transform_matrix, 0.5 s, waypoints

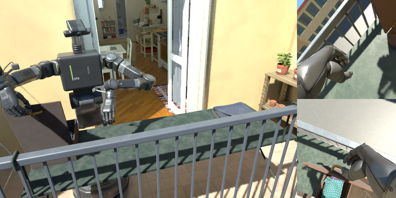R 545 -275 1199, -46 44 -77, 84 -7 -54, 12, tips 16 36 122, 21 62 124, 4 64 124, -13 66 122, -28 67 109. L 434 92 977, 0 0 -100, -91 42 0, 21, tips 15 -29 124, 21 -65 125, 4 -64 125, -12 -65 122, -27 -67 109. Base. Camera 1563 -31 1623, -86 30 -42, 34 94 -4
right matrix: 0.298 0.836 -0.460 0.545 0.894 -0.075 0.442 -0.275 0.335 -0.543 -0.770 1.199; gripper: 0.012; thumb: 0.016 0.036 0.122; index: 0.021 0.062 0.124; middle: 0.004 0.064 0.124; ring: -0.013 0.066 0.122; little: -0.028 0.067 0.109
left matrix: -0.423 -0.906 -0.003 0.434 -0.906 0.423 -0.003 0.092 0.004 0.001 -1.000 0.977; gripper: 0.021; thumb: 0.015 -0.029 0.124; index: 0.021 -0.065 0.125; middle: 0.004 -0.064 0.125; ring: -0.012 -0.065 0.122; little: -0.027 -0.067 0.109
base: 0.000 0.000 0.000

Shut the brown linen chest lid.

right matrix: 0.375 0.743 -0.555 0.541 0.862 -0.060 0.503 -0.272 0.341 -0.667 -0.663 1.174; gripper: 0.021; thumb: 0.015 0.028 0.124; index: 0.021 0.065 0.125; middle: 0.004 0.065 0.125
left matrix: -0.423 -0.906 -0.005 0.434 -0.906 0.423 -0.007 0.092 0.008 0.002 -1.000 0.977; index: 0.021 -0.066 0.125
